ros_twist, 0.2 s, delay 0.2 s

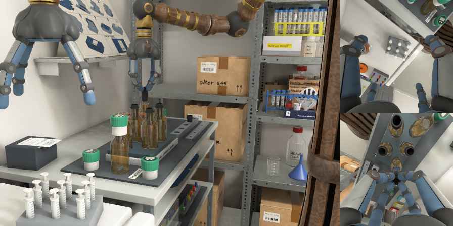R 593 -81 236, 0 0 -100, 100 -9 0, 19, tips 0 -19 178, 19 0 178, 0 20 178, -19 0 178. L 476 451 291, 0 0 -100, -1 -100 0, 195, tips 0 110 179, 110 0 179, 0 -110 179, -110 0 179. Base. Camera -71 910 398, 48 -85 -22, -87 -49 1

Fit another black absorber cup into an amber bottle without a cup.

right_twist: {linear: {x: 0.001, y: -0.002, z: -0.089}, angular: {x: 0.00, y: 0.00, z: 0.00}}
right_gripper: {position: 0.005}
right_thumb: {thumb_x: 0.000, thumb_y: 0.000, thumb_z: 0.000}
right_index: {index_x: 0.000, index_y: 0.000, index_z: 0.000}
right_middle: {middle_x: 0.000, middle_y: 0.000, middle_z: 0.000}
right_ring: {ring_x: 0.000, ring_y: 0.000, ring_z: 0.000}
left_twist: {linear: {x: 0.000, y: 0.000, z: 0.000}, angular: {x: 0.00, y: 0.00, z: 0.00}}
left_gripper: {position: 0.195}
left_thumb: {thumb_x: 0.000, thumb_y: 0.000, thumb_z: 0.000}
left_index: {index_x: 0.000, index_y: 0.000, index_z: 0.000}
left_middle: {middle_x: 0.000, middle_y: 0.000, middle_z: 0.000}
left_ring: {ring_x: 0.000, ring_y: 0.000, ring_z: 0.000}
cmd_vel: {linear: {x: 0.000, y: 0.000}, angular: {z: 0.00}}
